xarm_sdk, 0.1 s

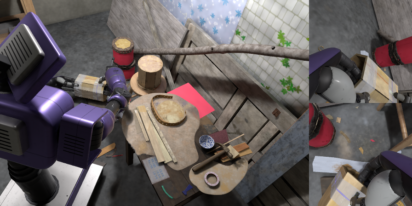R 999 4 229, 13 78 -61, 15 -63 -76, 36, tips 28 51 217, 37 116 219, 7 110 217, -21 116 213, -48 129 191. L 932 222 218, 17 -97 -17, -78 -23 58, 28, tips 27 -56 216, 36 -112 219, 7 -109 218, -21 -112 212, -47 -123 191. Camera -388 -710 1925, 61 10 -78, 26 -96 8
right.set_servo_cartesian([998.9, 4.2, 229.1, -128.8, -11.7, -0.4])
right.set_gripper_position(181)
right.move_thumb(27.6, 51.2, 216.6)
right.move_index(36.9, 115.9, 219.3)
right.move_middle(7.0, 110.2, 217.2)
right.move_ring(-21.2, 116.4, 212.7)
right.move_little(-47.6, 128.6, 191.2)
left.set_servo_cartesian([931.7, 222.4, 218.2, 106.6, -53.0, -3.7])
left.set_gripper_position(141)
left.move_thumb(27.2, -56.4, 216.3)
left.move_index(35.9, -111.6, 219.0)
left.move_middle(6.8, -109.3, 218.3)
left.move_ring(-21.4, -112.0, 212.0)
left.move_little(-47.3, -123.3, 191.2)

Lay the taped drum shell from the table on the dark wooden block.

right.set_servo_cartesian([999.2, 4.6, 229.1, -129.1, -11.8, -0.5])
right.set_gripper_position(260)
right.move_thumb(25.6, 39.2, 217.6)
right.move_index(36.8, 118.6, 219.8)
right.move_middle(7.0, 117.2, 219.2)
right.move_ring(-22.2, 119.4, 212.8)
right.move_little(-47.6, 125.6, 191.2)
left.set_servo_cartesian([931.8, 223.2, 218.7, 106.5, -53.1, -3.7])
left.set_gripper_position(209)
left.move_thumb(26.0, -47.9, 216.7)
left.move_index(36.9, -115.6, 219.0)
left.move_middle(6.8, -115.3, 218.6)
left.move_ring(-21.4, -117.0, 213.0)
left.move_little(-48.3, -123.3, 191.2)
